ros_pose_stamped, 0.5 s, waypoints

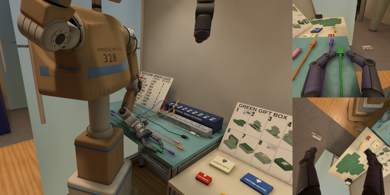R 417 -399 1372, 0 0 -100, 0 100 0, 126, tips 0 -74 146, 0 74 147. L 281 71 849, 79 -54 -29, -56 -83 0, 26, tips 0 21 146, 0 -21 147. Base. Camera 413 -678 1352, -25 92 -29, 96 27 3
right_pose: {position: {x: 0.4171, y: -0.3990, z: 1.3719}, orientation: {x: 0.000, y: -1.000, z: -0.001, w: 0.001}}
right_gripper: {position: 0.1261}
right_thumb: {thumb_x: 0.0000, thumb_y: -0.0744, thumb_z: 0.1461}
right_index: {index_x: 0.0000, index_y: 0.0736, index_z: 0.1467}
left_pose: {position: {x: 0.2807, y: 0.0709, z: 0.8492}, orientation: {x: 0.767, y: -0.236, z: 0.570, w: 0.176}}
left_gripper: {position: 0.0257}
left_thumb: {thumb_x: 0.0000, thumb_y: 0.0213, thumb_z: 0.1461}
left_index: {index_x: 0.0000, index_y: -0.0210, index_z: 0.1467}
base: {forward: 0.0000, left: 0.0000, turn_left: 0.000}

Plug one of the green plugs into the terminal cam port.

right_pose: {position: {x: 0.4174, y: -0.3987, z: 1.3716}, orientation: {x: 0.000, y: -1.000, z: -0.001, w: 0.002}}
left_pose: {position: {x: 0.2809, y: 0.0710, z: 0.8462}, orientation: {x: 0.769, y: -0.236, z: 0.567, w: 0.177}}
left_gripper: {position: 0.0072}
left_thumb: {thumb_x: 0.0000, thumb_y: 0.0164, thumb_z: 0.1461}
left_index: {index_x: 0.0000, index_y: -0.0159, index_z: 0.1467}
